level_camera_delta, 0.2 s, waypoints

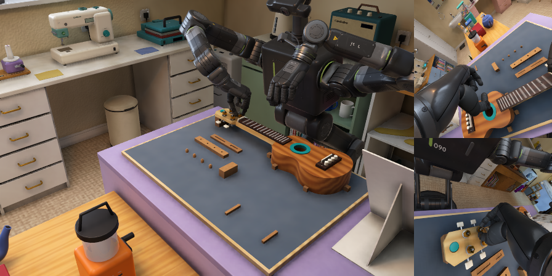R 111 599 1193, 5 100 0, 100 -5 -3, 4, tips 10 33 124, 16 59 126, 7 45 63, -10 43 56, -22 42 51. L 215 483 1008, -1 100 0, 77 0 64, 10, tips 17 -29 106, 17 -65 108, 6 -43 74, -10 -40 66, -21 -39 59. Base. Camera 686, 0 51 86, 100 1 0

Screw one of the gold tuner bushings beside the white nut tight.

R500489499500482505501t501499499i500500499m500500500r500500500l500500500 L500500500t500500500i500500500m500500500r500500500l500500500 B500500500
